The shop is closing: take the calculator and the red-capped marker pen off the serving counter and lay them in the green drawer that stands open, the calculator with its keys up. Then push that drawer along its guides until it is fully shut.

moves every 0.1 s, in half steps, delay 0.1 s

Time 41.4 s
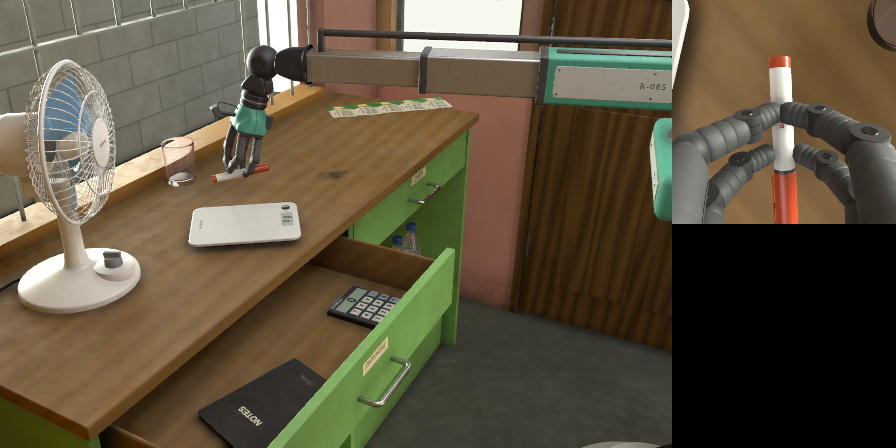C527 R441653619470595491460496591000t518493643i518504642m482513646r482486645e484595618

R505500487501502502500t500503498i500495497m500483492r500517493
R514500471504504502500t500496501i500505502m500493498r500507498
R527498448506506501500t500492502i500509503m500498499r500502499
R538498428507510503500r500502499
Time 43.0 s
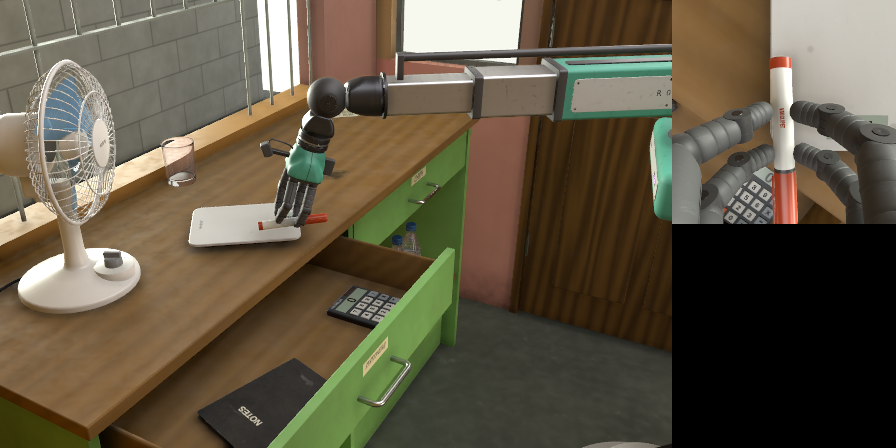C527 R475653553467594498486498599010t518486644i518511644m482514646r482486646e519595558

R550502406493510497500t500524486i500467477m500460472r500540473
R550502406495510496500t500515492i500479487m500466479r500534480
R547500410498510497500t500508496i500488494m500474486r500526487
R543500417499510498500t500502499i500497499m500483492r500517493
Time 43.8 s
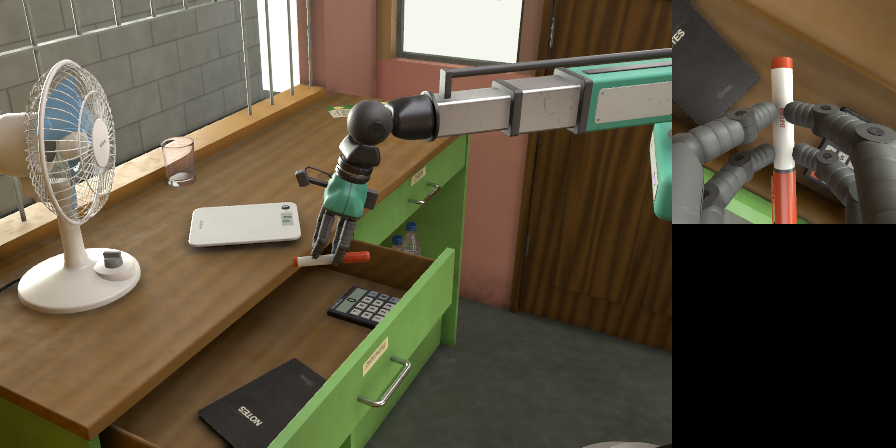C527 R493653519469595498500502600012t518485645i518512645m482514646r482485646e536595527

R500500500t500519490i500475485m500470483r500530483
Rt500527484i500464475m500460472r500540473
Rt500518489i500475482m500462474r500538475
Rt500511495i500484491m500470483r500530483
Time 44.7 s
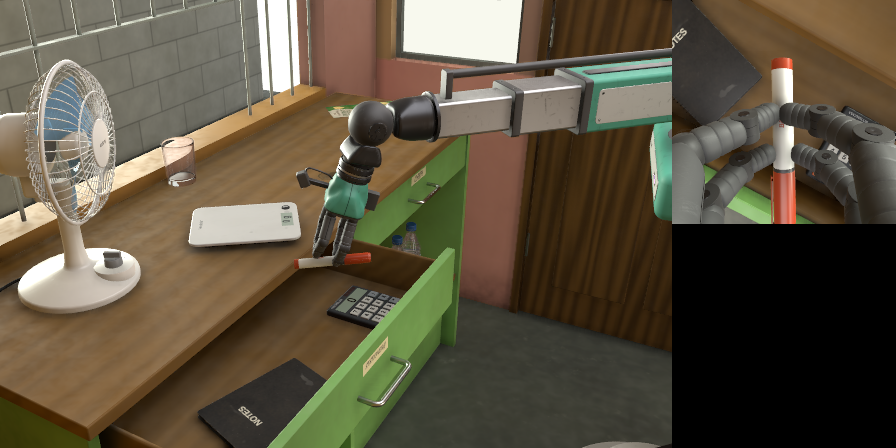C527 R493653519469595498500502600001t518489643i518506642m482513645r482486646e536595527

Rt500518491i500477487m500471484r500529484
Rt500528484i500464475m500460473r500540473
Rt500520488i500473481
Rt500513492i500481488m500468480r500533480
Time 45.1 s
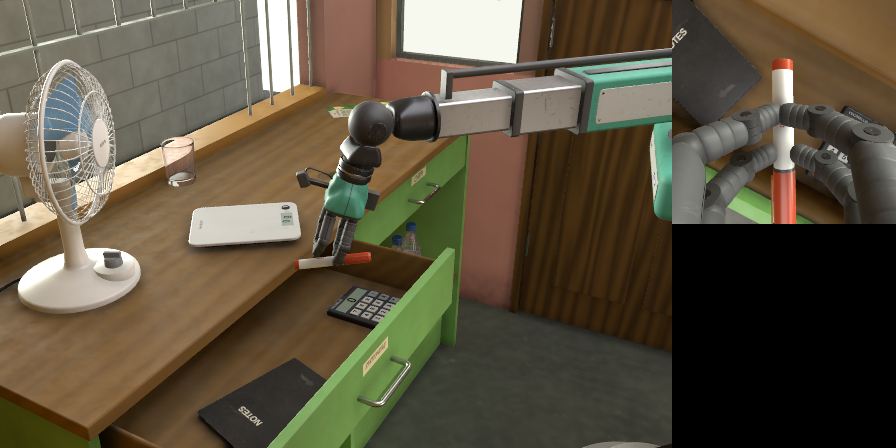C527 R493653519469595498500502600000t518493641i518503639m482511645r482487645e536595527

R500502500t500507496i500490495m500476487r500525487
R500510500t500500499i500498500m500485493r500516493e500510500
R500522500t500493503i500508504m500494498r500506498e500522500
R500534500t500490504i500513506m500499500r500501500e500534500
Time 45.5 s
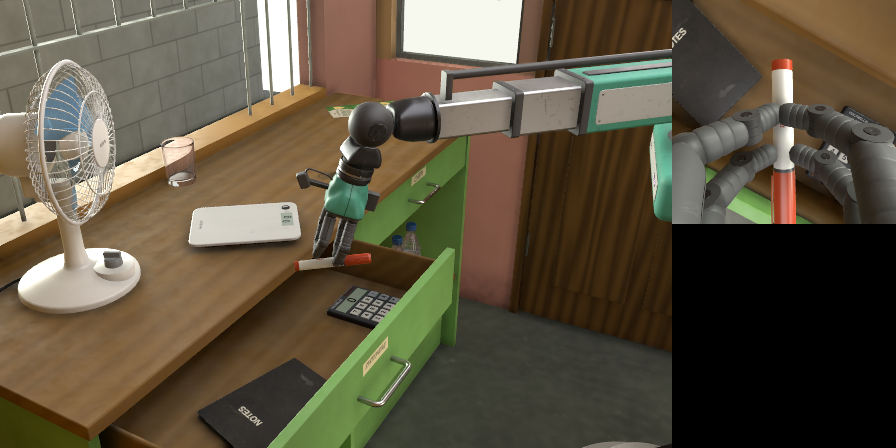C527 R493654519469595498500502600000t518492641i518503640m482511645r482487645e536595527

R500544500t500492503i500511504e499540498
R500552500t500506497i500492496m500484493r500516493e494544499
R500556500t500522489i500472483m500469482r500532482e494544499
R500556500t500527484i500464475m500461472r500539473e494542499
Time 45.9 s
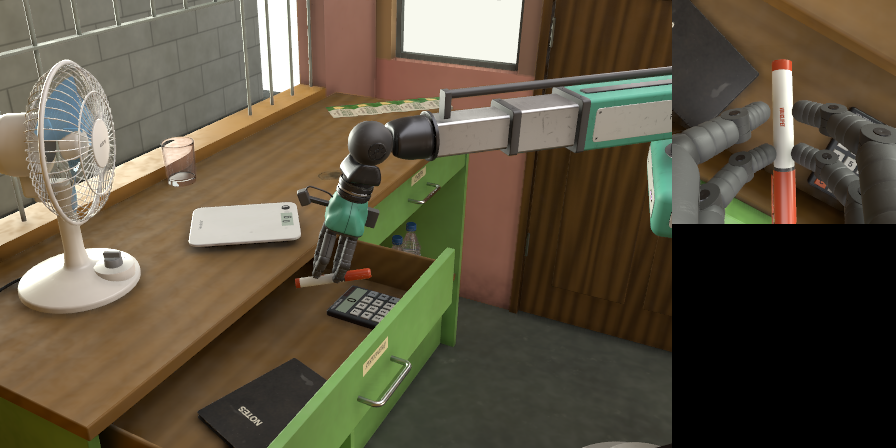C527 R493663519470595498500502600011t518485644i518512644m482512646r482486646e536604527

R500554500t500519489i500475482m500462473e497542499
R500556500t500513493i500482489m500468480r500531481e500542500
R500554500t500507497i500490495m500476487r500523488e500542500
R500554500t500500499i500499500m500485493r500514493e500542500
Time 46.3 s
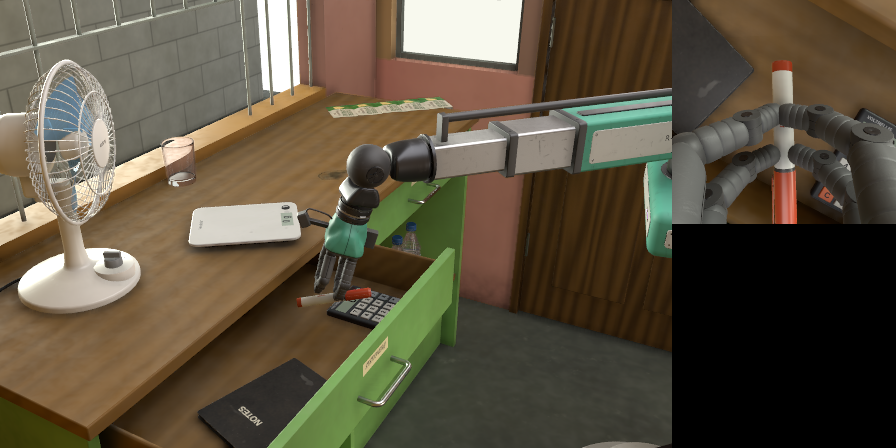C527 R493673519471596498500502600000t518493641i518503639m482510645r482489645e535614527

R500554500t500493502i500508504m500495498r500505498e500542500
R500554500t500490503i500513505m500501500r500499500e500542500
R500554500m500500499e500542500
R500554500t500499501i500503501m500496498r500504498e500542500
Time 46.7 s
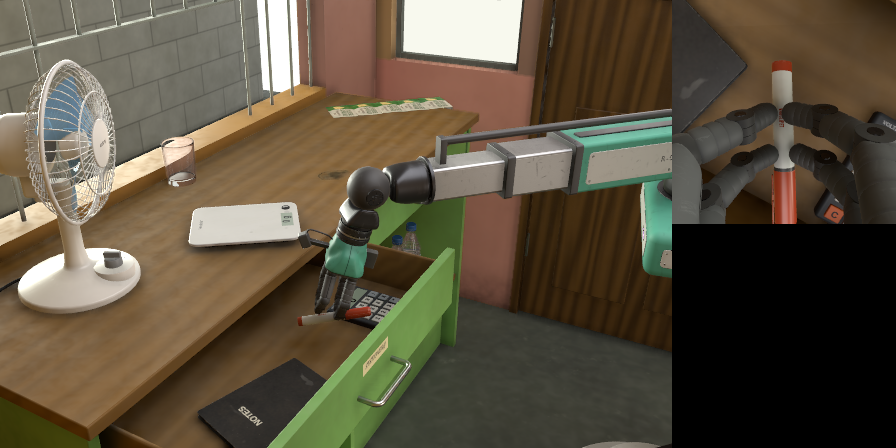C527 R493684519470596498500502600011t518484644i518512644m482512645r482487645e535627527

R500554500t500503500i500497499m500495498r500505498e500542500
R500552500t500505499i500493498m500495498r500505498e500542500
R500550500t500495503i500504503m500504503r500497503e503542501
R500542500t500497502i500503503e506542501
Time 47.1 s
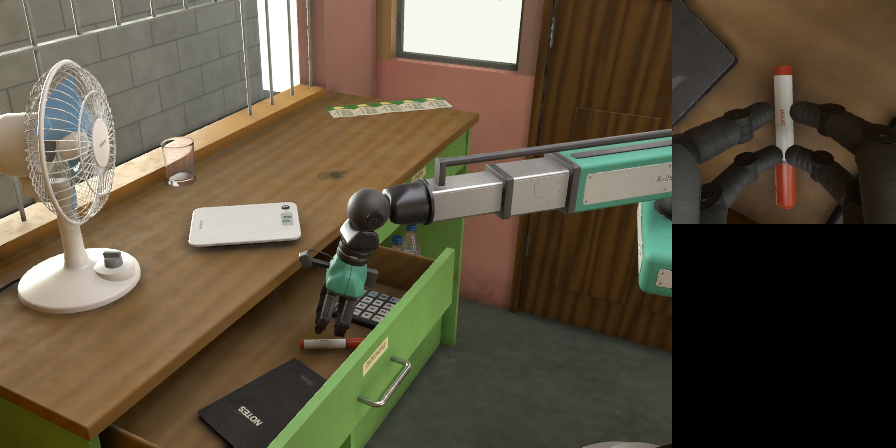C527 R493694519470595498500502600008t518486644i518510644m482507643r482492643e536637527

R500530500t500499502e506532501
Rr500498501e503514501
R498508501t500503500i500499500m500502501r500498501
Rt500505498i500490496m500490497r500511496
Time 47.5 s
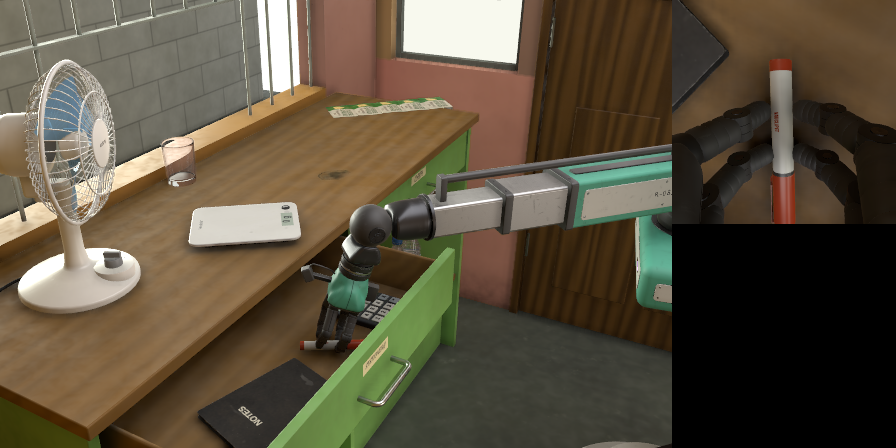C527 R494699518469595498500502600014t518484646i518514647m482513646r482484647e536641527

R498500501t500516492i500475487m500475488r500527487
Rt500524487i500465478m500464478r500538478
Rt500518490i500473483m500466479r500537479
Rt500515492i500478487m500470483r500533482
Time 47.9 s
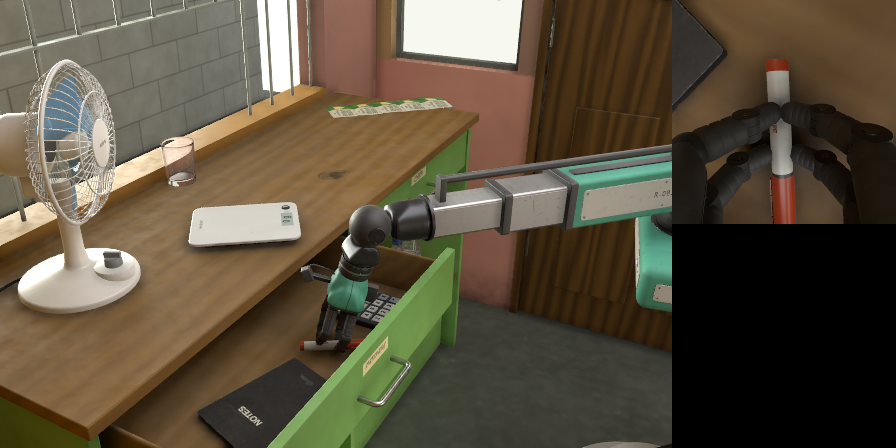C527 R494699518469595498500502600000t519492643i518502641m482511645r482485646e536641527

Rt500506497i500492496m500486494r500516494
Rt500499500i500503501m500500501r500499500
Rt500498500i500505501m500502500r500498500
Rt500497500i500506502m500503500r500497500
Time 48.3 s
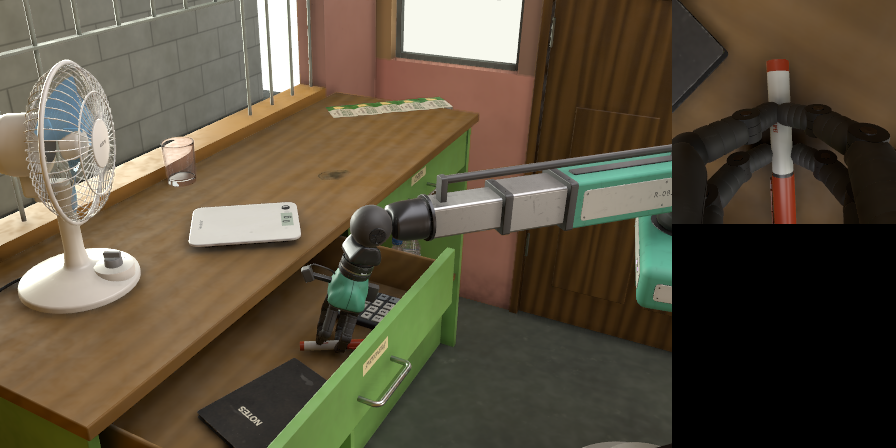C527 R494699519469595498500502600000t519490643i518504641m482512646r482483646e536641527

Rt500496500i500505501m500504500r500497500
Rt500490502i500513503m500511501r500491501
Rt500490503i500514503m500514501r500490501
Rt500491502i500513503m500515501r500489501
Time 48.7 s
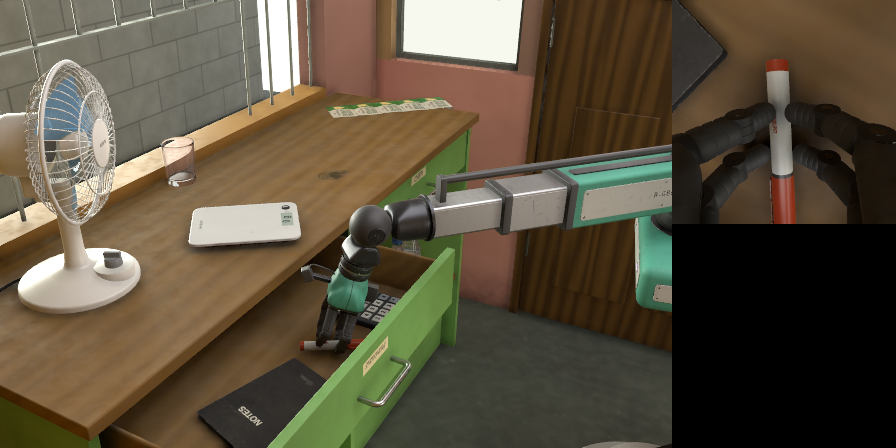C527 R493699519469595498500502600014t519483644i518513644m482517645r482479646e536641527

Rt500495501i500508502m500512501r500491500
Ri500505501m500510501
Rt500498501m500508502r500495501
hold
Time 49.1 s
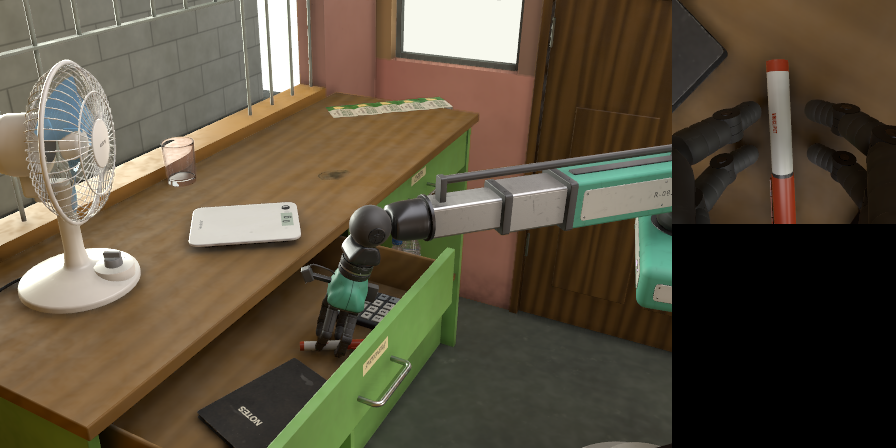C527 R493699518469595498500502600031t519476646i518523646m482526645r482471646e536641527

Rr500499501
Rr500500501
Rm500505503
R498496501r500501501
R498484501r500502501e501484502
R498470501m500504502r500504500e503470501
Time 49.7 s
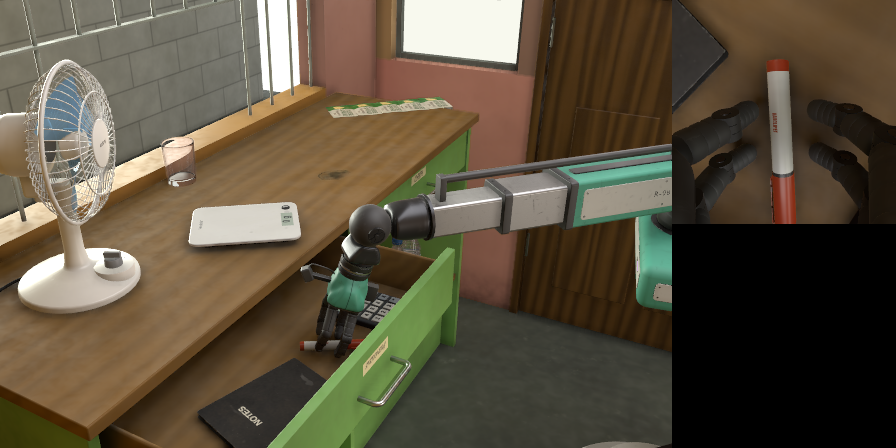C527 R493699518470595498500502600034t519475647i518525646m482529647r482470647e536640527

R500456500m500497499r500504499e506462501
R500448500m500495498e507456500
R500444500m500495499e508456502
R500446500m500497499r500501500e506456501
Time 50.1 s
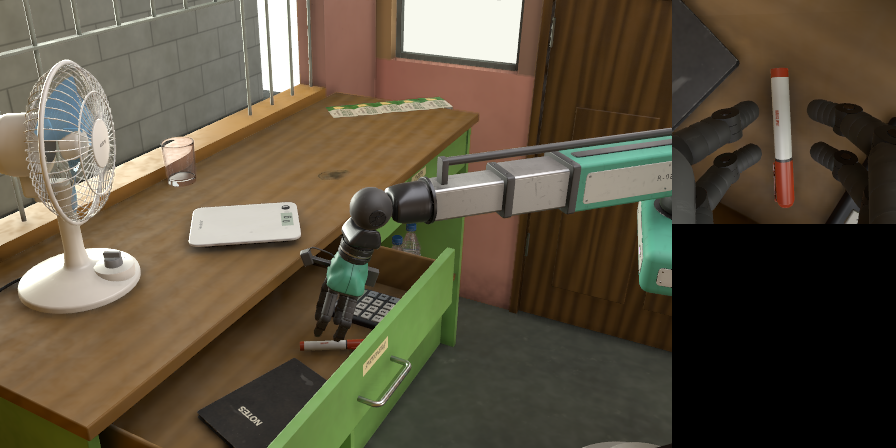C527 R493688519468595498500502600034t519475647i518525646m482527647r482474647e537630527

R500446500e504458499
R500446500e503458501
R500446500e503458501
R500446500e503458501
